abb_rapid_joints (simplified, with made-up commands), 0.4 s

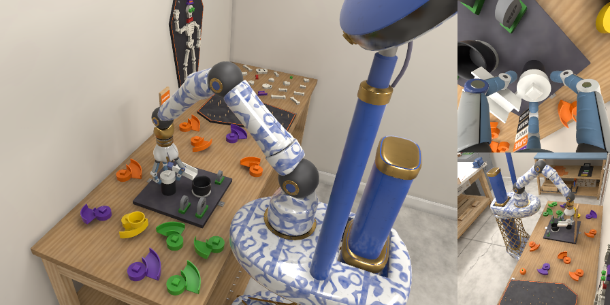R joints 10 42 -2 95 2 44 -23, 545 -97 95, -2 0 -100, 99 17 -2, 63, tips 0 -40 146, 34 20 146, -34 20 146. Torso joints 576. Base. Camera -30 819 999, 28 -75 -59, -93 -38 5
MoveAbsJ [10.0,42.3,-1.8,95.1,1.8,43.7,-22.5], v10, fine, tool0;
g_MoveTo 63.2;
Set_thumb [0.0,-39.8,146.2];
Set_index [34.0,20.0,146.3];
Set_middle [-34.3,19.7,146.4];
Set_torso [575.7];
Set_base [0.0,0.0,0.0];

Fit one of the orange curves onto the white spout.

MoveAbsJ [10.3,38.4,-2.0,95.2,1.8,47.5,-22.4], v100, fine, tool0;
g_MoveTo 93.1;
Set_thumb [0.0,-54.3,146.2];
Set_index [47.4,27.0,146.3];
Set_middle [-47.5,27.6,146.4];
